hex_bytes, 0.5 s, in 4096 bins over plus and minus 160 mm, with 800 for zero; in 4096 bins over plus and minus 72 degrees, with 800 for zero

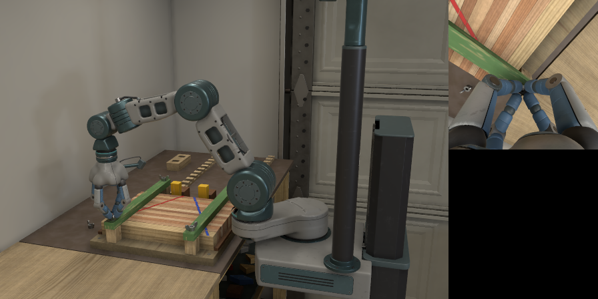R -337 564 1328, 1 100 0, -43 0 -90, 10, tips 0 -15 155, 16 0 155, 0 14 155, -17 0 155. Base. Camera 679, 0 27 96, 100 1 0

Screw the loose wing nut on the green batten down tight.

800800800800800800EE28008147F57D28007EC8007D57EB8378007F2800800800
